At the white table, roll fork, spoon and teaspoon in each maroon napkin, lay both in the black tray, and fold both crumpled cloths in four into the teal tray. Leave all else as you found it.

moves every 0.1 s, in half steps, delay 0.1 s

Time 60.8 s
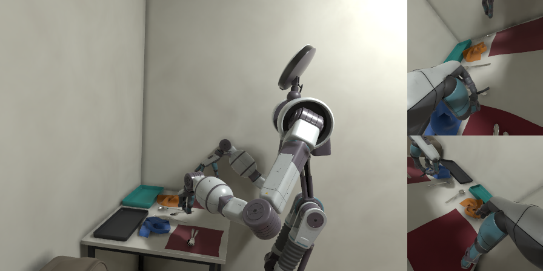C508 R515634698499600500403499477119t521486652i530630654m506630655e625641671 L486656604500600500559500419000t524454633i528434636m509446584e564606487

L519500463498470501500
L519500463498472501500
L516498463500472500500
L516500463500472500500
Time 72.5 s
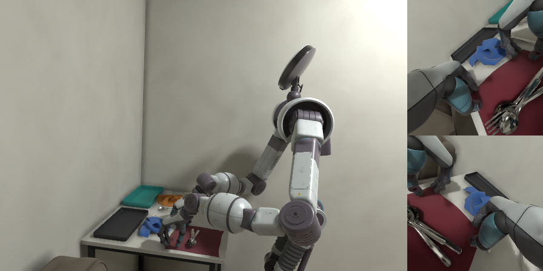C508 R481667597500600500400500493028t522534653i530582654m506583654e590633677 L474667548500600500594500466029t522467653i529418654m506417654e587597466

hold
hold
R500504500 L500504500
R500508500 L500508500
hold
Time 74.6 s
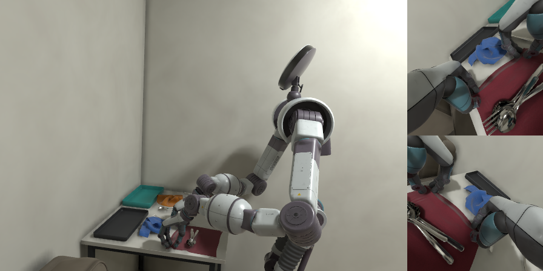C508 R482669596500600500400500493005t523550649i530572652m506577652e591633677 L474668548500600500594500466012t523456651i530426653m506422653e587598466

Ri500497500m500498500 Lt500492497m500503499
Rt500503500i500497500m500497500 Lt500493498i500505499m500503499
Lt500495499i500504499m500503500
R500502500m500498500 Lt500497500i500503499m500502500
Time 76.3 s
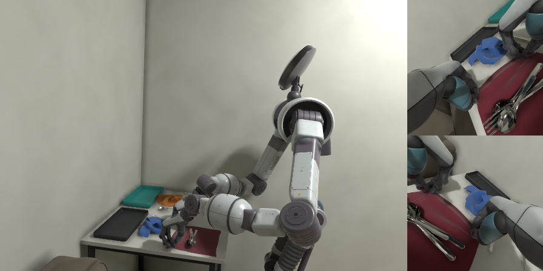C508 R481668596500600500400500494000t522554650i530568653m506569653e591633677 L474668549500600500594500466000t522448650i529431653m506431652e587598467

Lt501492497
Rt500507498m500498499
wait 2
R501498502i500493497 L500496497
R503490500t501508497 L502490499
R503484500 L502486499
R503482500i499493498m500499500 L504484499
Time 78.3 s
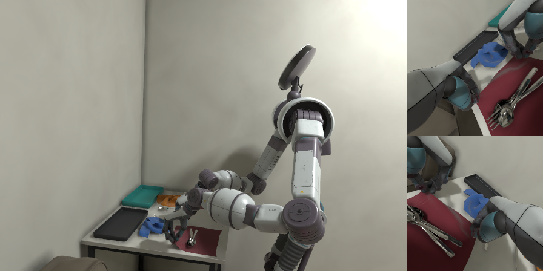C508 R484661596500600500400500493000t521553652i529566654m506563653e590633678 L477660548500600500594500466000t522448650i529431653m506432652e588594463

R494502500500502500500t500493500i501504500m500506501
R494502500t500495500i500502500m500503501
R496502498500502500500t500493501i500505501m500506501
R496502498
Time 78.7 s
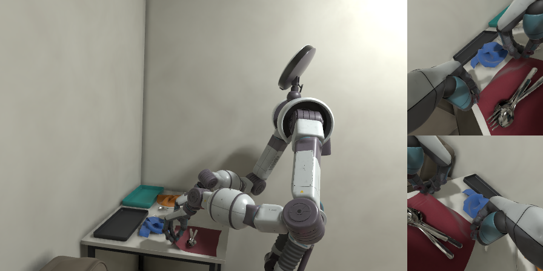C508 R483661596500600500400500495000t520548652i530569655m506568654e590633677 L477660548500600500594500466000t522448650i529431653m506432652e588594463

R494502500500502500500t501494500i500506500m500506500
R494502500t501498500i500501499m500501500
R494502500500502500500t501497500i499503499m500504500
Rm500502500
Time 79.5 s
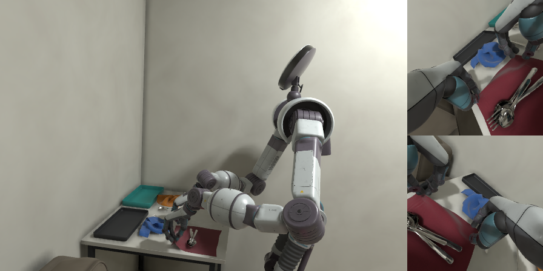C508 R481664596500600500400500497027t521534653i530582654m506582654e589633675 L477660548500600500594500466000t522448650i529431653m506432652e588594463

R494536500
R497530500
R500516500
hold
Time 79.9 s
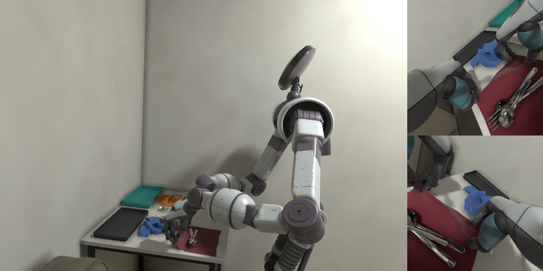C508 R480668596500600500400500497038t521529653i530587654m506587654e590633675 L477660548500600500594500466000t522448650i529431653m506432652e588594463

hold
R500504500i500500501
Rt500499501
hold
Ri500499500
Rt500502500i500498500
Rt501507499i500494499m500498500
Rt501509498i500493498m500497499
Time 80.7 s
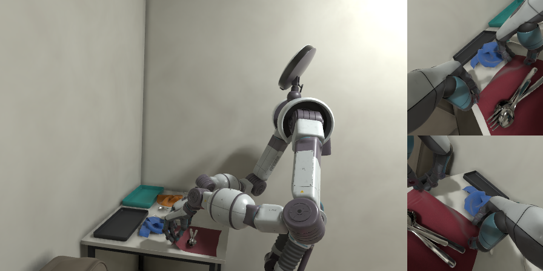C508 R480668595500600500400500497038t521529653i530586655m506588654e590633675 L477660548500600500594500466000t522448650i529431653m506432652e588594463

Rt501509498
Rt501513497i500492498m500495499
Rt501512498i500493499
Rt501510498i500494499m500496500
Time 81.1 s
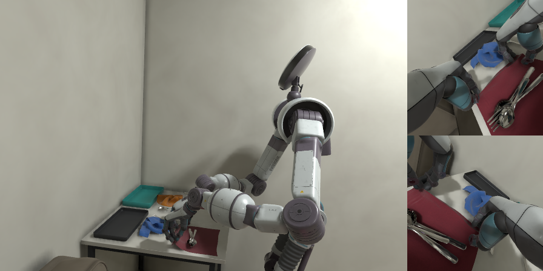C508 R480669596500600500400500497019t522541651i530577653m506583653e590633675 L477660548500600500594500466000t522448650i529431653m506432652e588594463

Rt500507499i500495500m500496500
Rt500504499i500496500m500496500
Rt498488504i500507503m500501502
Rt499491503i500506502m500502501
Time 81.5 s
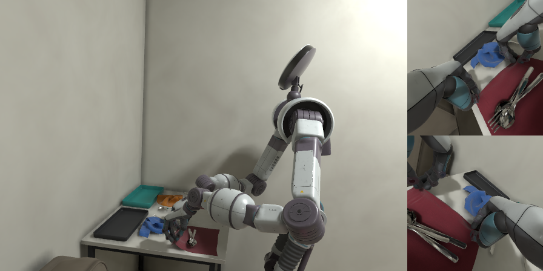C508 R480669596500600500400500497005t523549649i530571652m506578653e590633675 L477660548500600500594500466000t522448650i529431653m506432652e588594463

Rt499497502i500502501m500500501
Rt501505499i500497499
hold
Rt501507498i500495499m500497499
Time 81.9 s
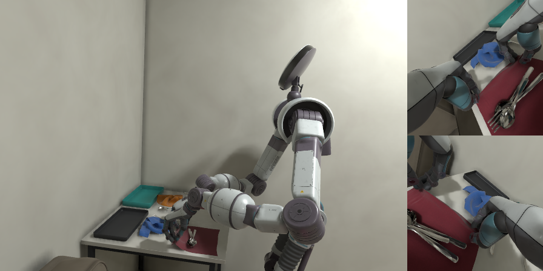C508 R480668596500600500400500497010t522545652i530573653m506578654e590633675 L477660548500600500594500466000t522448650i529431653m506432652e588594463

Rt500504499i500497500
hold
hold
Rt500499501i500501500m500500501
Rt500497501
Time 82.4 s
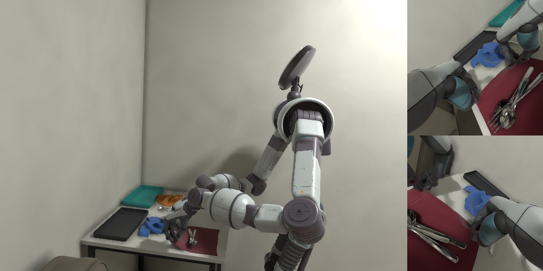C508 R480669596500600500400500497006t522547651i530572653m506576654e590633675 L477660548500600500594500466000t522448650i529431653m506432652e588594463

hold
Rt500501500i500499500m500499500
hold
Rt500507498i500495499m500498499
Rt501511497i500493498m500497499
Rt501510497m500496499
Rt501509497i500494498
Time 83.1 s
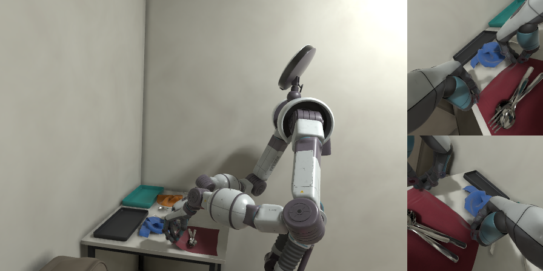C508 R480669596500600500400500497000t522551651i530569653m506572653e590633675 L477660548500600500594500466000t522448650i529431653m506432652e588594463

Rt501509497i499493498m500498500
Rt501510497m500498500
hold
Ri500492498
Rt501511496i500491497
Rm500499500
Rm500498500
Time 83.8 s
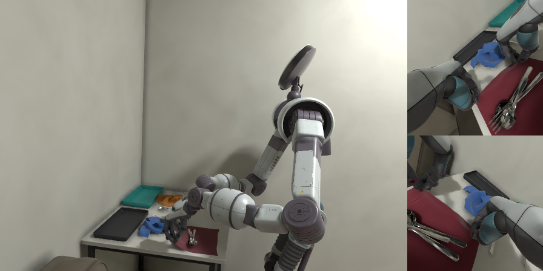C508 R480668596500600500400500497000t522551651i530569653m506569653e590633675 L477660548500600500594500466000t522448650i529431653m506432652e588594463

hold
Rt501512496i500491497
hold
R500502500
R502498499
R504490499i499490497
R504484499t501512496
R504482499m500499500
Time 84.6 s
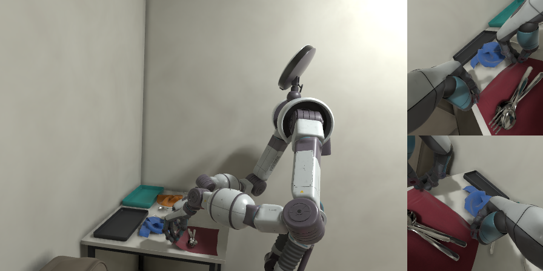C508 R481667596500600500400500497000t522552652i530569654m506568653e590633675 L477660548500600500594500466000t522448650i529431653m506432652e588594463

R506482498i500490496m500498499
R507482499t502513495i500489496
R510482499
R510484499
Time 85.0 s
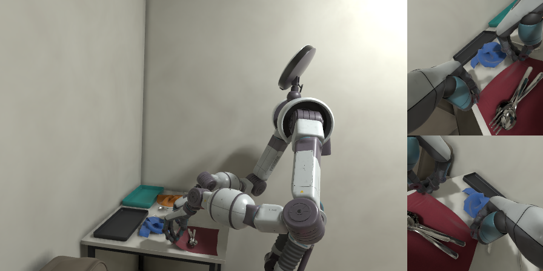C508 R482664595500600500400500497000t522552652i530568654m506568652e590633675 L477660548500600500594500466000t522448650i529431653m506432652e588594463

R506488498
hold
R500500500
Re497498505
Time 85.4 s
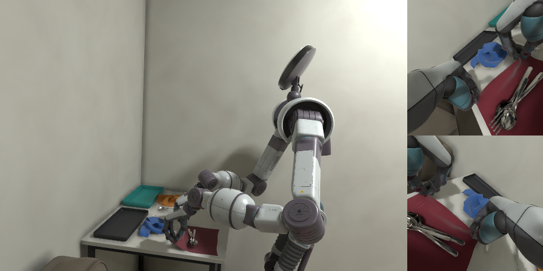C508 R483661595500600500400500497000t522552652i530568654m506568652e590633675 L477660548500600500594500466000t522448650i529431653m506432652e588594463

hold
hold
hold
R506496498498500504500 L507496499501500504500
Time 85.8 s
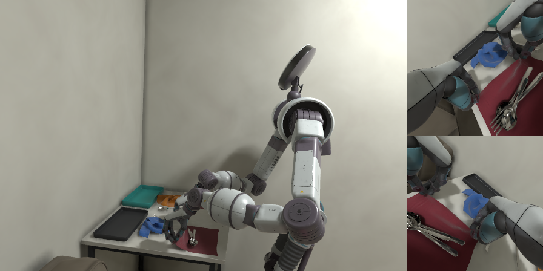C508 R483662595500600500400500497000t522552652i530568654m506568652e590633675 L477660548500600500594500466000t522448650i529431653m506432652e588594463

R512492498499500508500 L512490498504500507500
R520490499499500511500 L520488496503500510500
R524488498499500514500 L523486496506500513500
R526490496500500516500 L526488496505500515500
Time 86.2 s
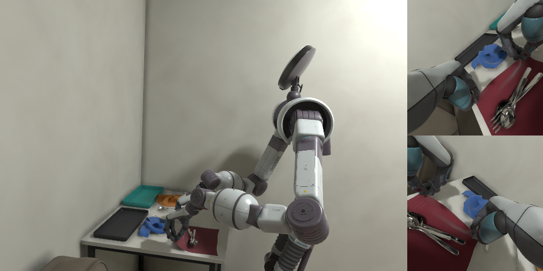C508 R485660595494600500400494497000t522552652i530568654m506568652e595634677 L479659547495600502594506466000t522448650i529432653m506432652e594592460

R526492496500500516500 L526488496505500515500
R526494496500500516500 L526492496507502515500
R524496498500502516500 L527494495507502515500
R526498496500500516500 L527496495505500515500
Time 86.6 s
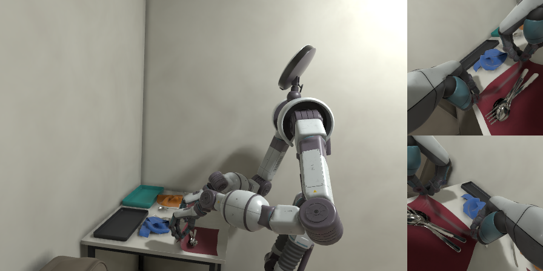C508 R490658594483598500402483497000t521552652i530568654m506568652e602636680 L484656547484598506592517466000t522448650i529432653m506432652e604590457

R525498495499500514500e530504517 L526496496503500513500
R520498496499500511500 L521498497503500510500
R513500500499500508500 L514498498504500507500
R507502499
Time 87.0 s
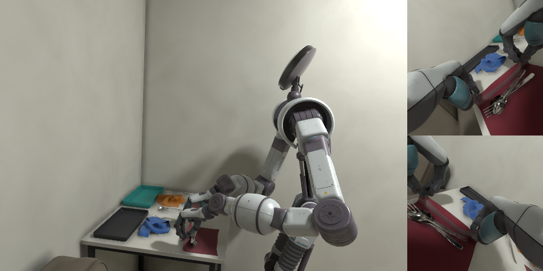C508 R494657593473596499404473497000t521552652i530568654m506568652e607637682 L489655546475596509591526467000t522448650i529432653m506432652e612591457

L502502499
hold
hold
hold
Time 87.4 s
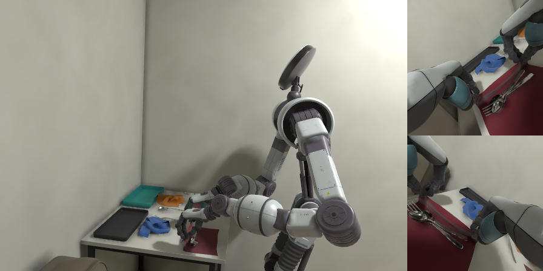C508 R495658593472596499404472497000t521552652i530568654m506568652e608637682 L489655546475596510590527467000t522448650i529432653m506432652e613591457

R507500499500500506500 L504500499502500506500
R513502500501500510500 L510502497503500510500
R523506499499500514500 L519504494505500515500
R524504498500500518500 L523502493507500518500
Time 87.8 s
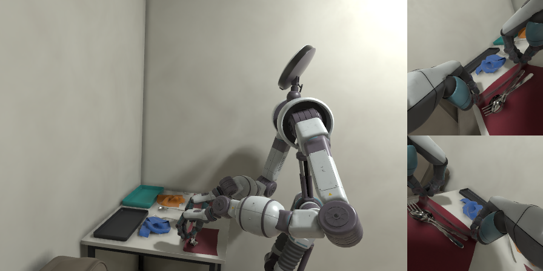C508 R497658593467594499406467497000t521552652i530568654m506568652e612638684 L491656546469594512588533467000t522448650i529432653m506432652e619593459

R528508499500500521500 L526506494508500519500
R526508499500500521500 L525508495506500519500
R526512499498500520500 L525508495506500519500
R523512499498502520500 L522510495507500518500
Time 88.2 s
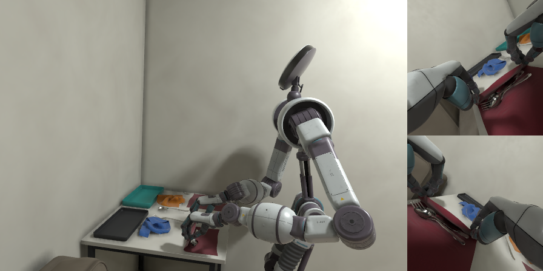C508 R501659593455589498411455497000t521552652i530568654m506568652e622639686 L495657545458590515584545469000t522448650i529432653m506432652e635599465

R524514501500502518500e537502510 L522512495507500518500
R524512498501500517500 L522512495506498516500
R518510500499500514500 L519510497505498515500
R513508500499500511500 L514508498503500510500
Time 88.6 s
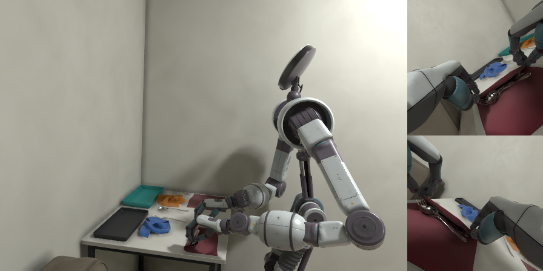C508 R506661593444583499417444497000t521552652i530568654m506568652e628639687 L499658544448583519578556471000t522448650i529432653m506432652e648604474

R507506499 L506506498
hold
hold
hold
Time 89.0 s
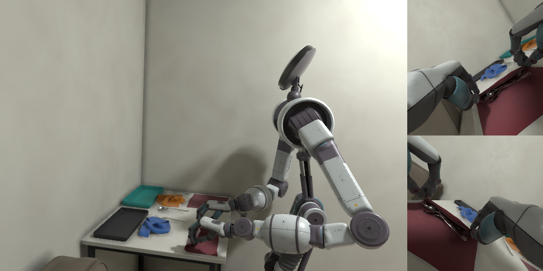C508 R507662593441581498419441498000t521552652i530568654m506568652e630639688 L500659543445581520576559472000t522448650i529432653m506432652e650605476

hold
R507504499499500493500 L507502499498500494500
R513510500501500486500 L513506500495500488500t501492498
R512508498501500489500t501508497i500493497m500500501 L510506499497500490500t501493498
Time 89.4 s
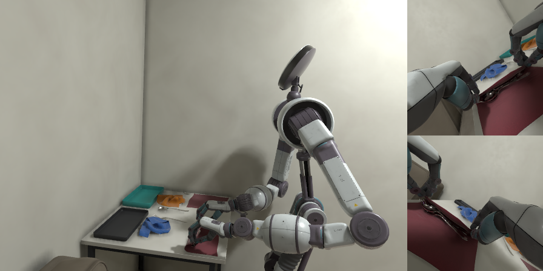C508 R508663593444583498417444498000t521552652i530568654m506568652e630639687 L501660543447583519577556471000t522448650i529432653m506432652e649603473

Rt501499500i500499499m500502501 Lt501494499i500507498
Rt500492501i500504500m500505502 Lt501498500i500505499m500499501
Rt500491502i500505501m500506502 Lt500504501i500499500m500496502
Rt500491502i500505501m500504501 Lt500509502i500495501m500495502
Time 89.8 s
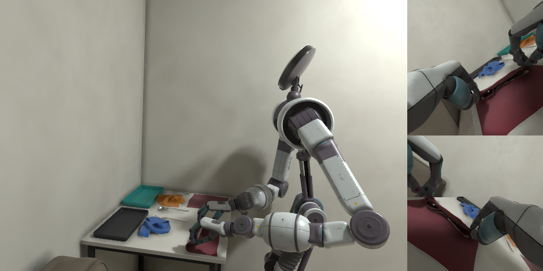C508 R509664592447585498415447498005t521546653i530571654m506572654e630639687 L502660543450585519579553471000t522449651i529432654m506431653e648602472

Rt500496501 Lt500509502
Rt500499500
Rm500501500 Lt500504501i500497501m500498501
Rt500498500i500502500m500503500 Lt500503500i500497500m500497500
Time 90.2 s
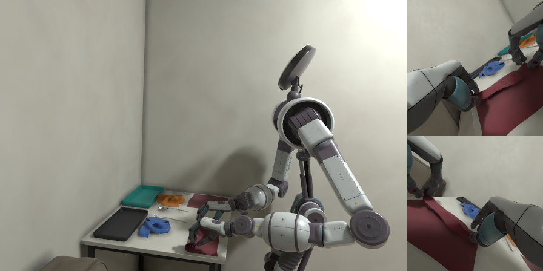C508 R509663592447585498415447498011t521542653i530574655m506574654e630639687 L502660543450585519579553471011t521457653i529427655m506427654e648602472

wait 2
Lt500501500i500499500m500499500
Rt500497500i500503500m500502500 Lt500503500i500497500m500498500
hold
Lm500498500
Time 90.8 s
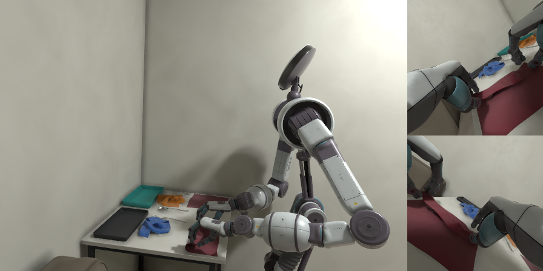C508 R509663592447585498415447498017t521539653i530577655m506577654e630639687 L502660543450585519579553471018t521461653i529423654m506423654e648602472

R500500500500500497500 L500500500499500498500
R507500499500500494500 L507502499498500494500
R513500497501500492500 L514504498497500490500
R517502496501500489500 L517504499497500490500e487474472
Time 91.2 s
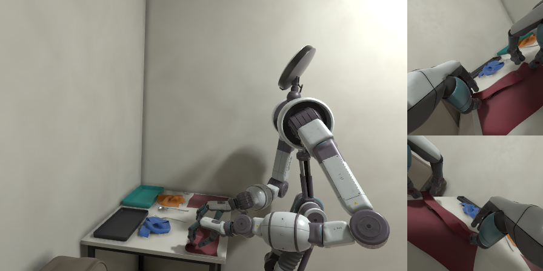C508 R510664592450586499414450497020t521538653i530578655m506578654e631639687 L504661543453587517581550470021t521462653i529422655m506422654e647600470

R517502496500500487500 L517504499497500490500e487474472
R517502496500500487500 L516504497495500488500e486476475
R517502496500500487500 L516506497495500488500e486478478
R519502497501500489500 L517504499495500488500e483478477
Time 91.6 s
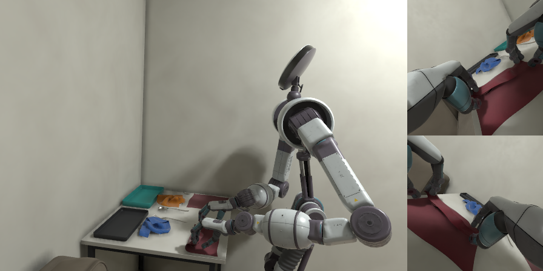C508 R514664591456590499410456497020t521538653i530578655m506578654e631639686 L507662543459590515584544469021t521462653i529422655m506422654e645596465

R519502497501500486500t500499500i500501500m500501500 L517504499495500488500t500502500i500499500m500498500
R516498497501500486500m500502500 L516500500495500485500
R510488497501500486500m500501500 L513492500495500485500i500498500
R513488497500500484500t500497500i500502500m500503500 L514492498494500484500t500502500i500497500m500498500
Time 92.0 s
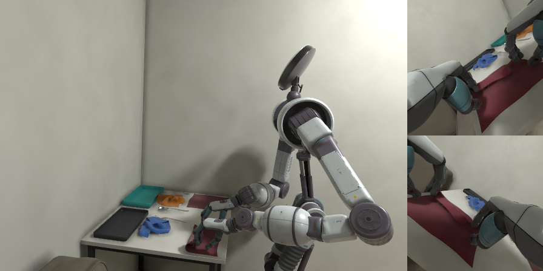C508 R518664591465594499406465497022t521537653i530579655m506579654e631640684 L511662542467594512588535468023t521464653i529421655m506420654e640590460

R514488498500500482500t500499500i500501500m500501500 L514492498494500484500
R516488497501500483500t501496500i500504500m500504500e484500490 L514490498494500484500t500503500i500497500m500497500
R513488497501500486500 L514490498494500487500
R507490496499500490500 L508494501
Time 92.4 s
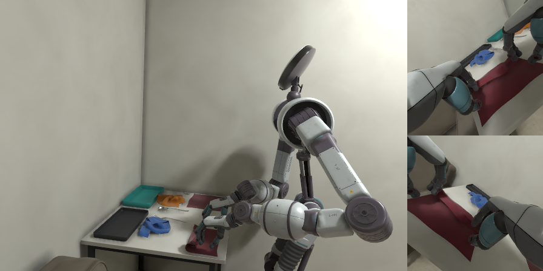C508 R521661590477597499403477497028t521534653i530583655m506583654e628640682 L515660542479597508592523467029t521467653i530417654m506417654e634584454

Rt500499500 L504498502499500496500
hold
hold
hold
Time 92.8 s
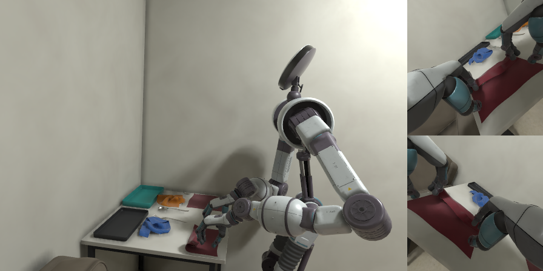C508 R522661590479598499402479497030t522533653i530583655m506584655e628640681 L515660542481598507592521467030t521467653i530417655m506417654e632583453

R501502504 L500500503 B500501500
R502502509 L501500507 B500503500
R502500512 L502500512 B500506500
R502498514 L502500514 B500508500
R503500519 L503500519 B500510500
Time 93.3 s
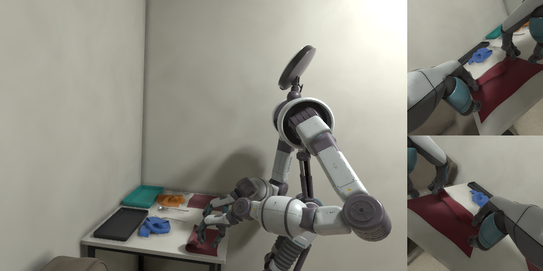C508 R522661590479598499402479497030t522533653i530584655m506584655e628640682 L515660542480598507592521466030t521467653i530417655m506417654e632585453

R504500523 L505502525 B500512500
R505500527 L506500529 B500514500
R505500530 L505498530 B500515500
R505502530 L505500530 B500516500
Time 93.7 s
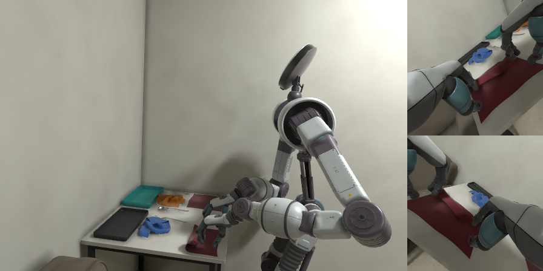C508 R522661590479598499402479497030t522533653i530584655m506584655e630638681 L515660542480598507592521467030t521467653i530417655m506417654e632590450

R506502532e507492533 L505502530 B500516500
R506500532 L506500532 B500516500
R504500533 L507500533 B500516500
R506500532 L505498530 B500516500
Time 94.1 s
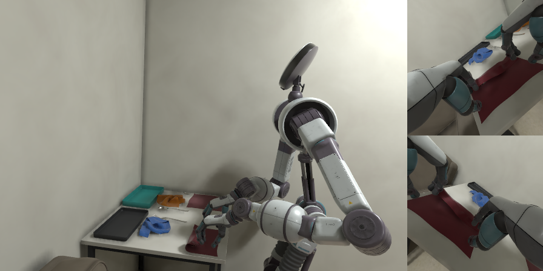C508 R522661590479598499402479497030t522533653i530584655m506584654e630637681 L515660542481598507592521467030t521467653i530417655m506417654e631596448

R506500529 L503500529 B500515500
R505500525 L504500526 B500513500
R503500521 L504500523 B500511501
R503500521 L504500520 B500509501
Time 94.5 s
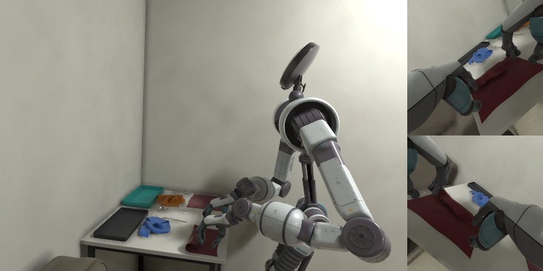C508 R522661590479598499402479497030t522533653i530584655m506584655e632635680 L515660542481598507592521467030t521467653i530417655m506417654e630600446

R503500516 L503500516 B500507500
R502500509 L502500509 B500505499
R501500504 L501500504
hold
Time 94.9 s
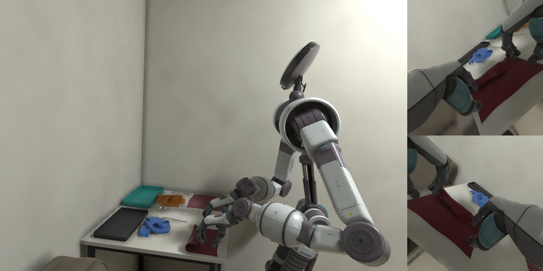C508 R522661590479598499402479497030t522533653i530584655m506584655e632634680 L515660542481598507592521466030t521467653i530417655m506417654e630602446

hold
hold
Re526508475
Re549514450
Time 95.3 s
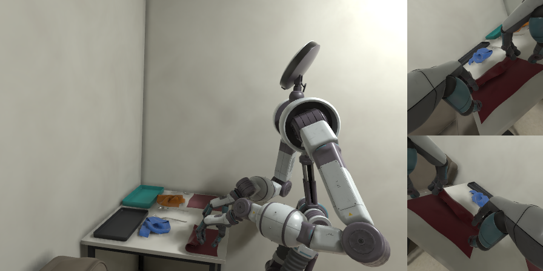C508 R522661591479598499402479497030t522533653i530584655m506584654e634635678 L515660543481598507592521466030t521467653i530417655m506417654e630602446

R500500497e559516437
Re556514434
Re557510431
Re555508429
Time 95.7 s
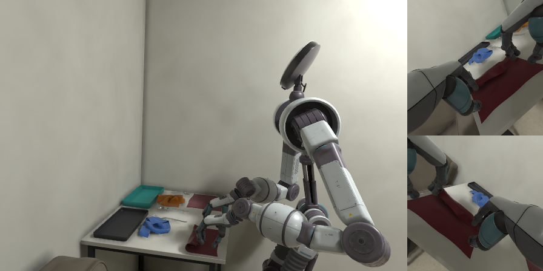C508 R522661590480598499402480497030t522533653i530584655m506584655e646638665 L515660542481598507592521466030t521467653i530417655m506417654e630602446

Re541504447
hold
R498498501
hold
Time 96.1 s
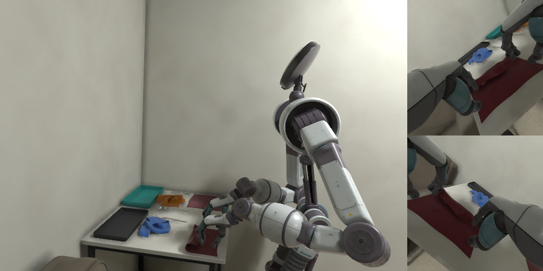C508 R522661590479598499402479497030t522533653i530584655m506584655e651638658 L515660542481598507592521466030t521467653i530417655m506417654e630602446

hold
hold
Le506506508
Le525520523
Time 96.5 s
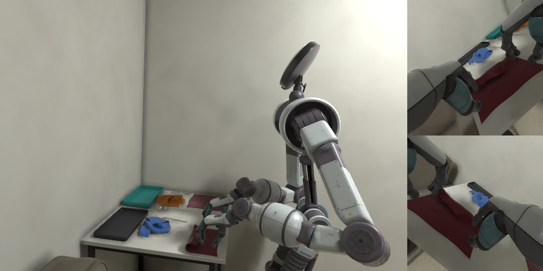C508 R522661590479598499402479497030t522533653i530584655m506584655e651638658 L515660542481598507592521466030t521467653i530417655m506417654e630602446

Le541532542
Le547538552
L497496500e547538555
Le545536559
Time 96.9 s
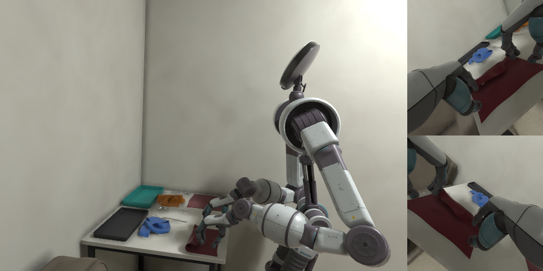C508 R522661590479598499402479497030t522533653i530584655m506584655e651639658 L515660542481598508592520466030t521467653i530417655m506417654e639609456

Le542534559
Le542534564
Le541534567
Le538534570
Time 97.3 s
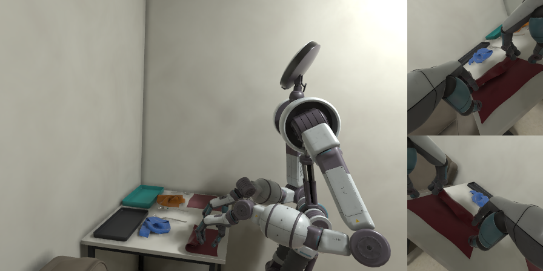C508 R522661590479598499402479497030t522533653i530584655m506584655e651638658 L515660542481598508592520466030t521467653i530417655m506417654e648616469

L500502500e535532572
L499502498498498501500e534530576
Le529528578
Le526526577
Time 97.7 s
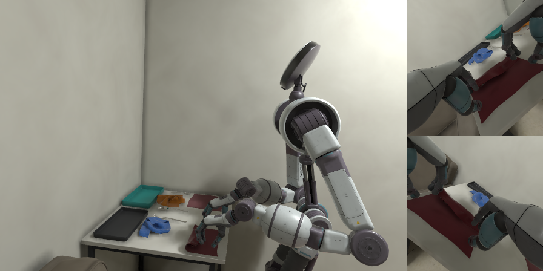C508 R522661590479598499402479497030t522533653i530584655m506584655e651638658 L515660542480598507592521467030t521467653i530417655m506417654e654623484

Le523526583
Le519522578
hold
hold
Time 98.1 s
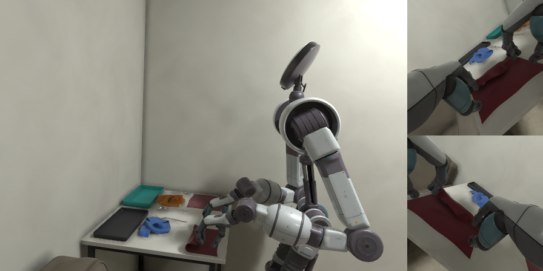C508 R522661590479598499402479497030t522533653i530584655m506584655e651638658 L515660542480598508592521467030t521467653i530417655m506417654e658627497

hold
hold
hold
R503500500500494497500 L503500500499508498500
